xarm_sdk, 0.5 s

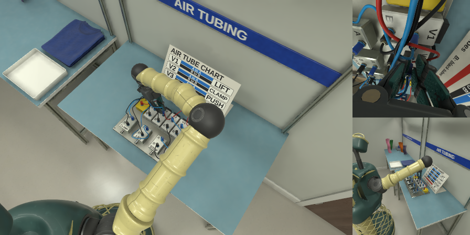R 670 -363 99, -36 -35 -87, 69 -72 0, 12. Base. Camera 90 -446 1191, 43 0 -90, -1 -100 0
arm.set_servo_cartesian([670.2, -362.8, 99.1, 179.9, 30.0, 43.7])
arm.set_gripper_position(94)
base.move(0.0, 0.0, 0.0)

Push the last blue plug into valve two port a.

arm.set_servo_cartesian([670.2, -363.2, 91.4, 179.8, 30.0, 43.7])
arm.set_gripper_position(0)
